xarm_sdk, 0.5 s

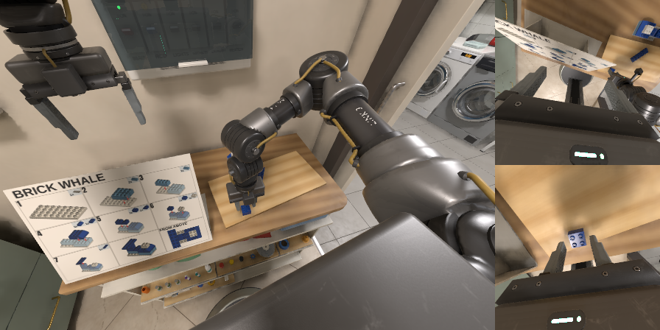R 404 -151 55, 0 0 -100, -15 -99 0, 45. L 497 101 402, 0 0 -100, 0 -100 0, 110. Head -24 48. Camera 122 -32 600, 61 -27 -74, -41 -91 0
right.set_servo_cartesian([404.2, -151.1, 55.2, 179.8, -0.1, -8.7])
right.set_gripper_position(351)
left.set_servo_cartesian([497.2, 101.3, 401.8, -180.0, 0.0, 0.0])
left.set_gripper_position(850)
head.move(-24.0, 47.8)

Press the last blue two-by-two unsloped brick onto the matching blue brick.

right.set_servo_cartesian([403.1, -150.6, 40.7, 179.8, -0.1, -8.6])
left.set_servo_cartesian([497.2, 101.3, 401.8, -180.0, 0.0, 0.1])
